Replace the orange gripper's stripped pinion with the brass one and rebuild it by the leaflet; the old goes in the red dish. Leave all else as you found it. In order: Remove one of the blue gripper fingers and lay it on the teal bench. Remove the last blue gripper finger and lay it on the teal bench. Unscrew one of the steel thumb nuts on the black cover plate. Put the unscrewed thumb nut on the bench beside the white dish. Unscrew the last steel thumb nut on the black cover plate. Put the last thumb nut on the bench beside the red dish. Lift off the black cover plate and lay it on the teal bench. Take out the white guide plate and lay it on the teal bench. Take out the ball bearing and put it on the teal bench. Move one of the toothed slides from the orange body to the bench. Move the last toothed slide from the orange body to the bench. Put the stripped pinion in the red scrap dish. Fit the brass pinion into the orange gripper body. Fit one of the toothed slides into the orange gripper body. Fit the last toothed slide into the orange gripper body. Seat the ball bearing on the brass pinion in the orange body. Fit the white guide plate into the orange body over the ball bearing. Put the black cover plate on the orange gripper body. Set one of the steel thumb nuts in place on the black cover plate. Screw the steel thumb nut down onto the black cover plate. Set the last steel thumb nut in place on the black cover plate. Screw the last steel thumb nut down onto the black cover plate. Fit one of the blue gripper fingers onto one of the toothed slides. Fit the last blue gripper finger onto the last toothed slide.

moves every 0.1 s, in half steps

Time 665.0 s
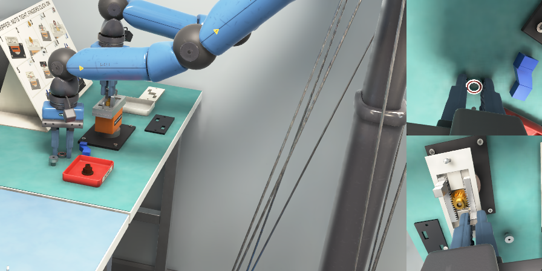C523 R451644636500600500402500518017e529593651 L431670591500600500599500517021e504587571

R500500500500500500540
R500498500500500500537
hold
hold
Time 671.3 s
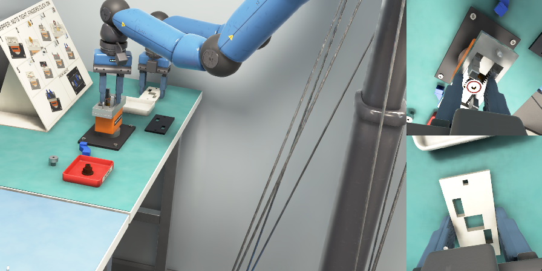C523 R477670717500600500402500518055e547601680 L454646629500600500599500517031e520594584

R500500500500500500490
R500500500500500500490
R500498500500500500490
R500494500 L500492500
R501486498 L500482497500498500500
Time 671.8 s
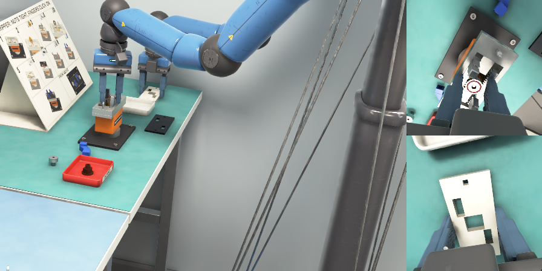C523 R477670717500600500402500518054e547601680 L454645629500600500599500517031e520594584

R500466490 L497464491500480500500
R495444479 L490448479500458500500
R489430456 L478452458500438500500
R483428434 L469468437500424500500
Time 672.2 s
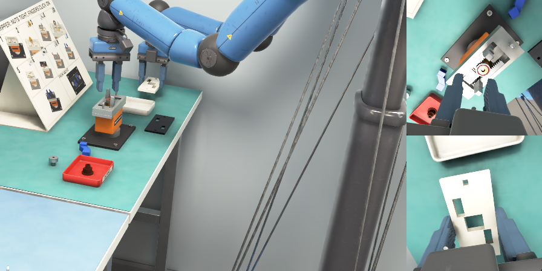C523 R476661713500600500402500518054e548602677 L452637626500600500592500538031e518593583

R478434419 L464490429500416500500
R475442410 L464506429500412500500
R475450407 L466518430500410500500
R473456406 L468522434500410500500
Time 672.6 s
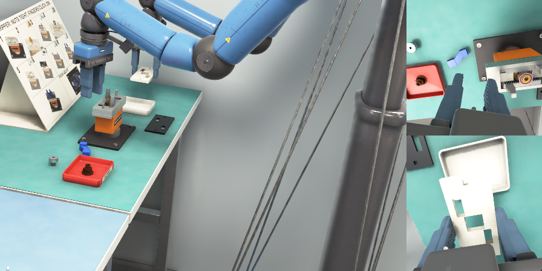C523 R471647695500600501402500518054e546602671 L444636610500600500550500587031e515594576

R474460404 L469526439500412500500
R474464401 L469530439500412500500
R472468400 L469534439500410500500
R473470398 L471538441500410500500
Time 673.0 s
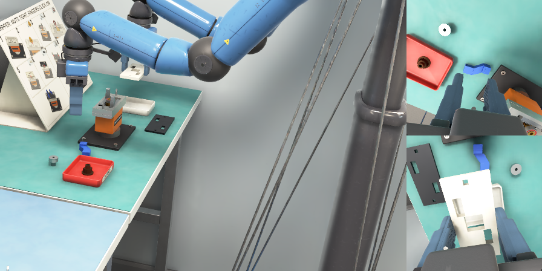C523 R465638671500600500402500518054e541601665 L437643595500600500475500597031e512593571

R473476398 L471542441499412502500
R472480397 L471548443499416502500
R472486397 L474554450500424500500
R473490398 L478556458500434500500
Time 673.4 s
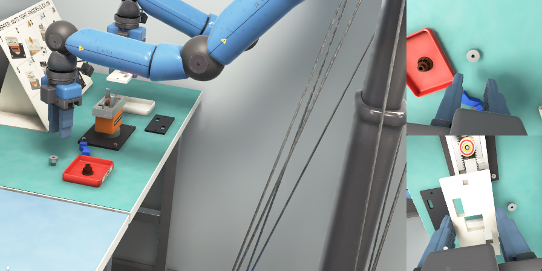C523 R459634651500600500402500518054e535597656 L431653584500600500426500568031e508591566

R475502407 L487546474499454502500
R477512418 L495530489499474502500
R486520446 L500514497
R496522475
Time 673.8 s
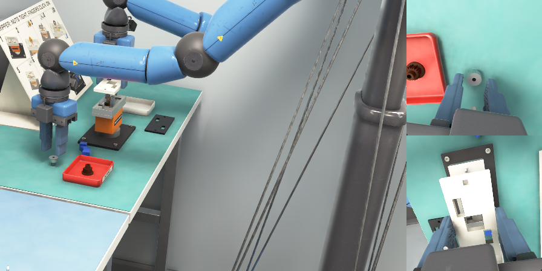C523 R454636630500600500402500518054e530593649 L428662578501600500409501542031e506589565

R499514494 L502498501
R500504500 L503498502500500500500
L502500501
hold
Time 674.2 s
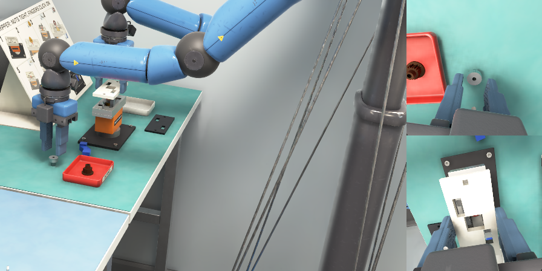C523 R454638629500600500402500518054e530593649 L429662579500600500409500542031e506590565

hold
R500500500
R502504501
R502506501
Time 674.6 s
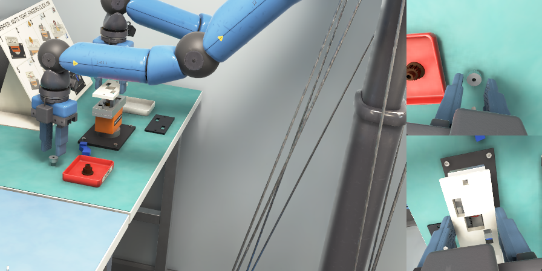C523 R454638629500600500402500518054e530593649 L428662579500600500409500542031e506590565

R502508501
R500508500
R500508500
R500508500
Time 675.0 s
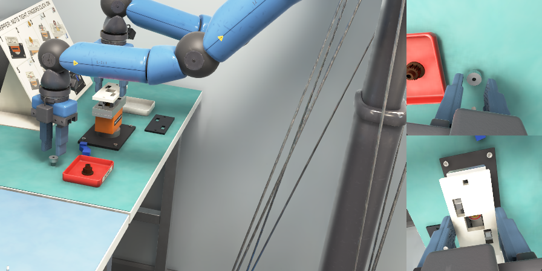C523 R454640629500600500402500518054e530593649 L428662579500600500409500542031e506590565

R500508500
R500508500
R502506501
R500504500
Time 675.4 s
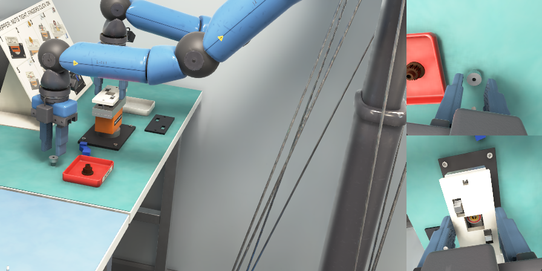C523 R454642629500600500402500518054e531593649 L428662579500600500409500542031e506590565

hold
R503500500
R504500498
hold
